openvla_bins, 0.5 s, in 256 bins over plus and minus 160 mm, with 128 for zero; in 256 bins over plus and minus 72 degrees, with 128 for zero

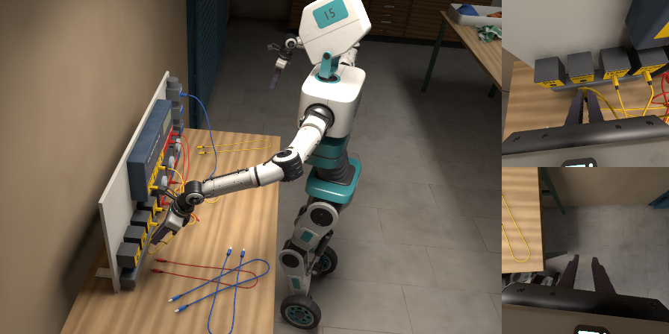R 117 -428 2416, -29 73 62, 26 -56 79, 32. L -324 244 1567, -58 63 52, 8 -59 80, 11. Base. Camera 1274, 6 -80 -59

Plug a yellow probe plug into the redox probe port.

128 128 128 128 128 128 64 118 127 128 128 128 128 0 128 128 128
